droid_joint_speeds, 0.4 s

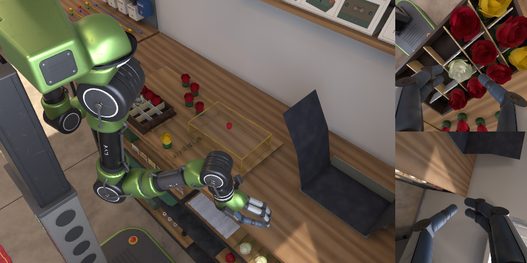R joints 58 -16 138 0 -110 0, 280 -536 247, 42 -66 -62, 33 -52 79, 13, tips 0 -15 146, 12 14 146, -12 14 147. L joints 11 -7 109 -23 -68 -143, 458 334 91, 0 0 -100, 70 71 0, 65, tips 0 41 145, 12 -41 147, -12 -41 147. Torso joints 780. Base. Camera -203 -835 1164, 46 53 -71, 74 -68 -3

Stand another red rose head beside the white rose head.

[0.00, 0.00, 0.00, 0.00, 0.00, 0.00, 0.90, 0.000, 0.000, 0.000, 0.000, 0.000, 0.000, 0.000, 0.000, 0.000, -0.36, 0.38, -0.28, -0.16, -0.22, 0.26, 0.48, 0.000, 0.000, 0.000, 0.000, 0.000, 0.000, 0.000, 0.000, 0.000, 0.000, 0.000, 0.000, 0.000]
